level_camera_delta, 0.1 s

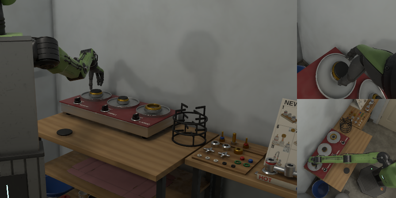R -294 610 2179, -2 100 0, 40 1 92, 79, tips 15 0 125, 23 94 125, 6 94 125, -10 40 65. Base. Camera 1559, 1 30 95, 100 -2 0

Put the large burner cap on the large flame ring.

R493491476499504499504t500498500i500502500m499502500r500500500 B500500500
